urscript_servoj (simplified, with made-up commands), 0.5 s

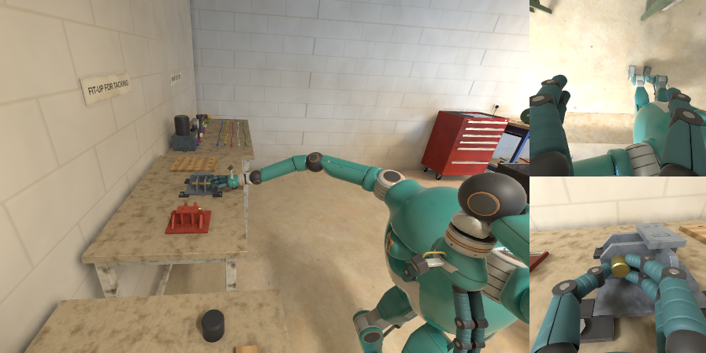R joints 104 71 -114 47 98 18 116, 815 -543 44, 98 -4 -17, -4 -100 -1, 14, tips 0 -14 145, 12 17 146, -12 16 145. L joints 131 100 -60 119 -51 115 -31, 335 307 224, 0 0 -100, 0 -100 0, 126, tips 0 75 145, 12 -74 147, -12 -74 147. Torso joints 391. Base. Camera 697 572 619, -12 -90 -43, -99 11 5
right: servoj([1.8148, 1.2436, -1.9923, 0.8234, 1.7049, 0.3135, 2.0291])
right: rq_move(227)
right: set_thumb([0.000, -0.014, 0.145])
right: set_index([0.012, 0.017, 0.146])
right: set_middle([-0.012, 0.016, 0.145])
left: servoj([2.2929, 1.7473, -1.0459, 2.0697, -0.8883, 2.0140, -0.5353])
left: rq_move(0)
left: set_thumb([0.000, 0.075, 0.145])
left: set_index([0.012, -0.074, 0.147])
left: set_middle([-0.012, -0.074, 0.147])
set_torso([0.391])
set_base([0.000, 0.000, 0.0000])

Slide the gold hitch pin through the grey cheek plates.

right: servoj([1.8122, 1.2361, -1.9958, 0.8095, 1.6876, 0.3180, 2.0521])
right: rq_move(216)
right: set_thumb([0.000, -0.017, 0.145])
right: set_index([0.012, 0.020, 0.146])
right: set_middle([-0.012, 0.018, 0.145])
left: servoj([2.2924, 1.7474, -1.0462, 2.0692, -0.8888, 2.0138, -0.5361])
set_base([0.000, 0.000, 0.0002])
